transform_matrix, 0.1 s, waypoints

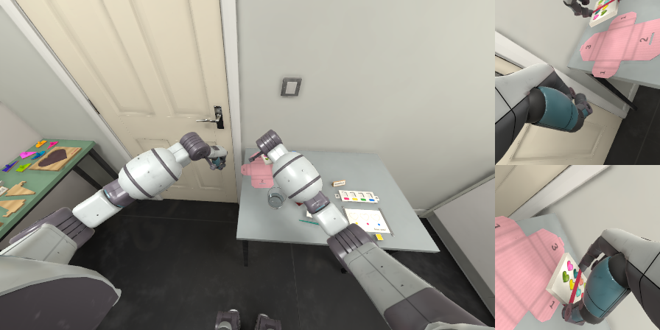R 757 -52 897, 15 -42 -90, 93 36 -1, 45, tips 22 13 153, 22 102 154, 9 55 79. L 654 231 893, 5 20 -98, -87 49 5, 0, tips 48 -78 127, 30 -53 80, 8 -50 80. Base. Camera 116 9 1539, 66 8 -75, 12 -99 0
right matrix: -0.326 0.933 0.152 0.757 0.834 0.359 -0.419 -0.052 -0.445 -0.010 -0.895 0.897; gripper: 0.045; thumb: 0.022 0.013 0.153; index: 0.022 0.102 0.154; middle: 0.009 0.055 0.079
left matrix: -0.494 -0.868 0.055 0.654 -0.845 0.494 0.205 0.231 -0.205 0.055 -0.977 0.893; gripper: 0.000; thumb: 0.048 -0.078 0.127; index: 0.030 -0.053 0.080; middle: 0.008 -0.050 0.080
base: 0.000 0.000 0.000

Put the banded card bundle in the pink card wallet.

right matrix: -0.224 0.968 0.113 0.746 0.850 0.251 -0.464 -0.007 -0.477 -0.008 -0.879 0.858; gripper: 0.030; thumb: 0.021 0.024 0.153; index: 0.022 0.090 0.154
left matrix: -0.494 -0.868 0.055 0.654 -0.845 0.494 0.204 0.231 -0.204 0.054 -0.977 0.893; thumb: 0.046 -0.080 0.126; index: 0.030 -0.052 0.080
